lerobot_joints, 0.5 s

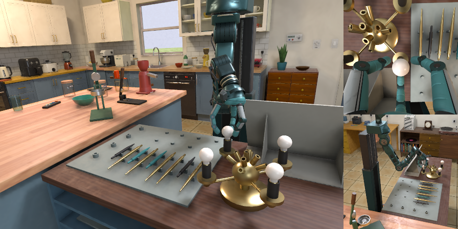R joints -14 19 127 24 -102 145, 485 137 171, 25 -1 -97, -50 -85 -12, 53, tips 0 -35 153, 30 17 153, -30 17 153. Torso joints 743. Base. Camera 1201 335 481, -82 -48 -31, -49 87 -6
{"j1.pos": -14.2, "j2.pos": 19.5, "j3.pos": 126.9, "j4.pos": 23.9, "j5.pos": -101.5, "j6.pos": 145.4, "grip.pos": 36, "thumb_x.pos": 0.0, "thumb_y.pos": -34.7, "thumb_z.pos": 152.6, "index_x.pos": 30.1, "index_y.pos": 17.4, "index_z.pos": 152.9, "middle_x.pos": -29.8, "middle_y.pos": 17.2, "middle_z.pos": 152.7, "t1.pos": 743.2, "forward.pos": 0.0, "left.pos": 0.0, "turn_left.pos": 0.0}

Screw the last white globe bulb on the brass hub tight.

{"j1.pos": -7.9, "j2.pos": 24.2, "j3.pos": 119.5, "j4.pos": 46.9, "j5.pos": -114.1, "j6.pos": 123.1, "grip.pos": 36, "thumb_x.pos": 0.0, "thumb_y.pos": -34.0, "thumb_z.pos": 152.5, "index_x.pos": 30.5, "index_y.pos": 17.7, "index_z.pos": 152.8, "middle_x.pos": -29.7, "middle_y.pos": 17.3, "middle_z.pos": 152.7, "t1.pos": 743.1, "forward.pos": 0.0, "left.pos": 0.0, "turn_left.pos": 0.0}
